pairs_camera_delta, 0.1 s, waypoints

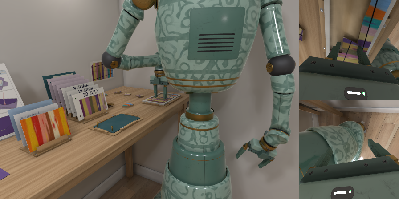R 487 298 979, -30 73 61, 92 40 -3, 110. L 63 -20 1173, 2 96 28, 83 14 -53, 51. Base. Camera 1139, -2 -96 -28

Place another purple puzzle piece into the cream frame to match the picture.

R: position x=+0 y=+0 z=+0 rotation rx=+0.2 ry=-0.1 rz=+0.0 | L: position x=+0 y=+0 z=+0 rotation rx=+0.4 ry=-0.1 rz=-0.3 grip=+1 | base forward=+0 left=+0 turn_left=+0.0
